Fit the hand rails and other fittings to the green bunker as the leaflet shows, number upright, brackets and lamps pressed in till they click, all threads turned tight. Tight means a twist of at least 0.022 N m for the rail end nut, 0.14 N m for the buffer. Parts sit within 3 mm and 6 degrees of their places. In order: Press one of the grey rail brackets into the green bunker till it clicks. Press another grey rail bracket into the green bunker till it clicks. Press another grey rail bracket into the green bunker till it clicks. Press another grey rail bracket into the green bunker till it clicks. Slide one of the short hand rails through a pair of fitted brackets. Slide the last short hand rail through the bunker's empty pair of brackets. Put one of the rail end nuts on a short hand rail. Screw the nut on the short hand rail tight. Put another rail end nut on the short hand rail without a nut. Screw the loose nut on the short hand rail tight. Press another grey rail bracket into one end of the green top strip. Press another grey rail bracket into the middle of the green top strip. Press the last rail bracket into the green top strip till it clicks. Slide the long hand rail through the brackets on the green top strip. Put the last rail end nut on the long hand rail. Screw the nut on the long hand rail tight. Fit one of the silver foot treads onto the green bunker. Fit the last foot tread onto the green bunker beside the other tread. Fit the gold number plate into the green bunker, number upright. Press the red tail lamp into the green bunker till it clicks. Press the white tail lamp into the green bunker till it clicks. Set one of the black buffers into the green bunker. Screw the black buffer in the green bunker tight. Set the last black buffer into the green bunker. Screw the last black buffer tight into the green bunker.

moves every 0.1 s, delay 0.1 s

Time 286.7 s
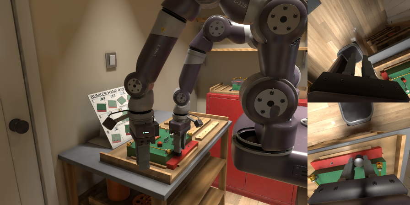C514 R525605464496600502442500419028e558485458 L492581390500600500471500596022e532467378

hold
hold
R501501500
R501500500500500500510
hold
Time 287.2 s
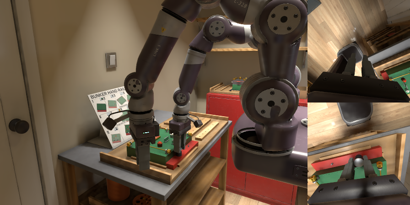C514 R525605464496600502440500420028e558486458 L492581390500600500471500596022e532467378

R502500499
R506501497499496499500
R509502495498493497500
R508502497498495498492
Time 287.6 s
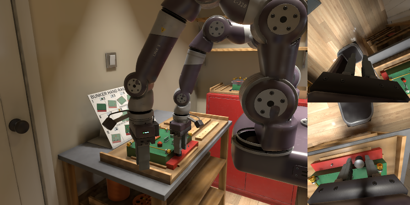C514 R527606464497600501443500418038e558486458 L492581390500600500471500596022e532467378

R503500502
R495499507
R489499510
R490499507
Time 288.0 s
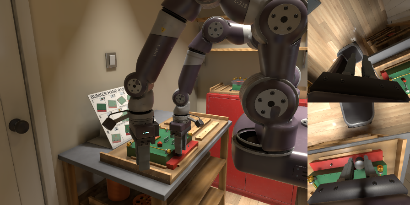C514 R526606464499600500446499416031e557486459 L492581390500600500471500596022e532467378

R495499499
R505499492501500500500
R513499489
R512499493
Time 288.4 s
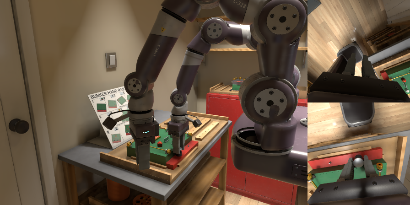C514 R525606465499600500446500416031e556487458 L492581391500600500471500596022e532467378

R506499501
R497499508
R489500510
R489500506
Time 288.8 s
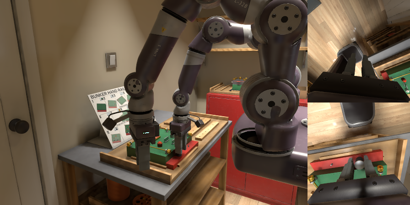C514 R526606464499600500446500416031e557486458 L492581390500600500471500596022e532467378

R495499499
R506499492
R513499489
R513499493
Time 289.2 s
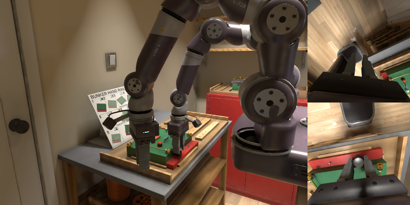C514 R525606465499600500446500416031e556487458 L492581391500600500471500596022e532467378

R507499500
R496499507
R489499511
R489499507
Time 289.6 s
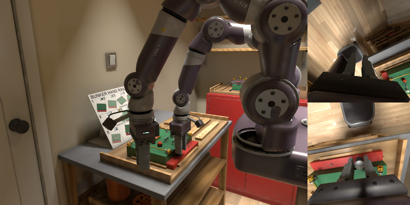C514 R526606464499600500446500416031e557486458 L492581390500600500471500596022e532467378

R495499499
R506499492
R513499489
R512499493
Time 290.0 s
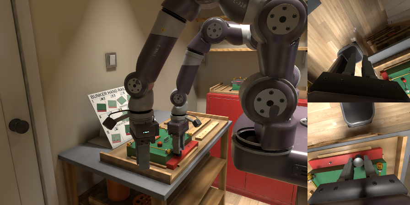C514 R525606465499600500446500416031e556487458 L492581391500600500471500596022e532467378

R507499500
R497500507
R489500511
R489500507
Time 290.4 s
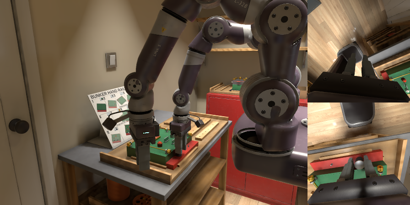C514 R526606464499600500446500416031e557486458 L492581390500600500471500596022e532467378

R495500499
R506499492
R513499489
R512499493
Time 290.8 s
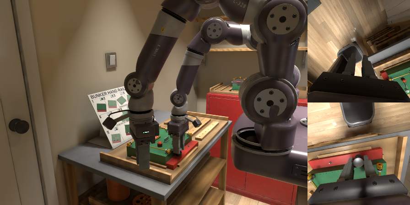C514 R526606464499600500446500416031e556487458 L492581391500600500471500596022e532467378

R507499500
R497499507
R489499511
R489499507
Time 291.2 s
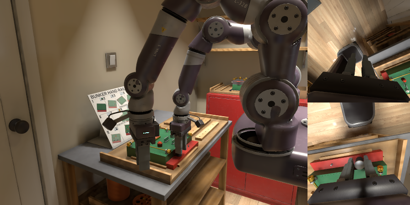C514 R527606464499600501446500416031e557486458 L492581390500600500471500596022e532467378

R495500499
R506500492
R513499488
R510499490
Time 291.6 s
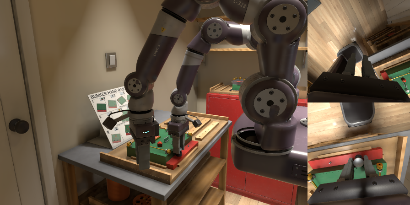C514 R526606464499600501446500416031e556487458 L492581391500600500471500596022e532467378

R504499495
hold
hold
R501499501
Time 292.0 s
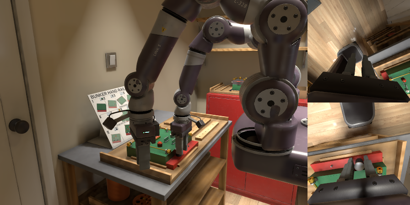C514 R528606463499600501446500416031e557486457 L492581390500600500471500596022e532467378

R502499504
R496499508
R489499510
R489499506
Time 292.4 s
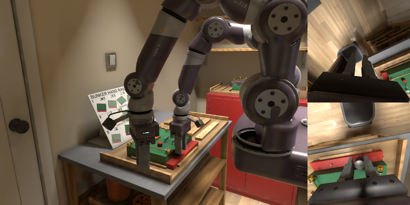C514 R526606464499600500446500416031e557486458 L492581390500600500471500596022e532467378

R495500499
R506500492
R513499489
R512499493
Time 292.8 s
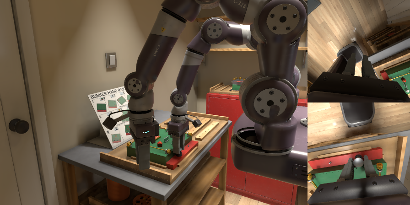C514 R526606464499600501446500416031e556487458 L492581391500600500471500596022e532467378

R506499500
R497499507
R489500511
R489500507
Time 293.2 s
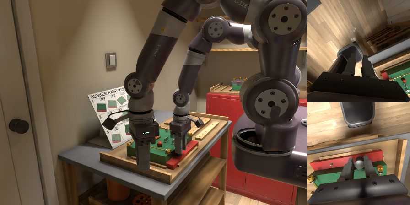C514 R526606464499600500446500416031e557486458 L492581390500600500471500596022e532467378

R496499499
R506499492
R513499489
R512499493
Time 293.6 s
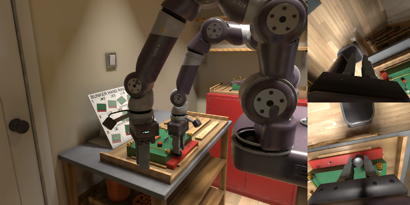C514 R526606464499600500446500416031e556487458 L492581391500600500471500596022e532467378

R507499500
R497499507
R489499511
R489500507
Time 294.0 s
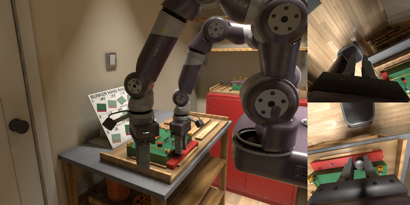C514 R526606464499600500446500416031e557486458 L492581390500600500471500596022e532467378

R495500499
R506499492
R513499489
R513499493
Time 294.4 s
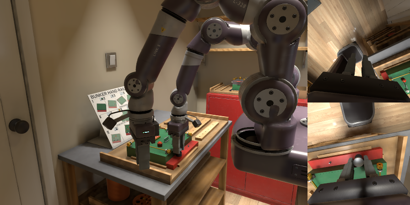C514 R526606464499600501446500416031e556487458 L492581391500600500471500596022e532467378

R507499500
R496499507
R489499511
R489499507
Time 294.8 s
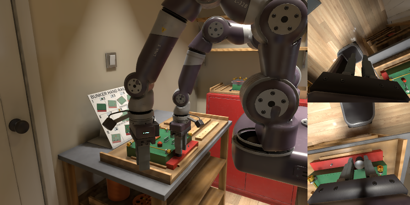C514 R526606464499600500446500416031e557486458 L492581390500600500471500596022e532467378

R495500499
R506499492
R513499489
R512499493
